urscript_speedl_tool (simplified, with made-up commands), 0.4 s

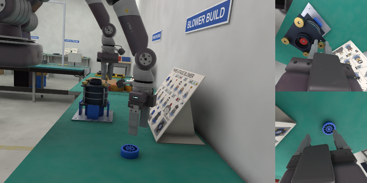R 25 240 652, -1 100 0, -40 0 -92, 77. L -141 134 1028, 0 100 0, 76 0 65, 24. Base. Camera 326, 2 18 98, 100 -9 0

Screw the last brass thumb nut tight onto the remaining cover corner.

right: speedl(in_tool([0.000, 0.000, 0.000, 0.00, 0.00, 0.00]), a=5)
right: rq_move(46)
left: speedl(in_tool([0.001, -0.001, 0.023, 0.00, 0.00, 0.00]), a=5)
left: rq_move(255)
set_base([0.000, 0.000, 0.000])
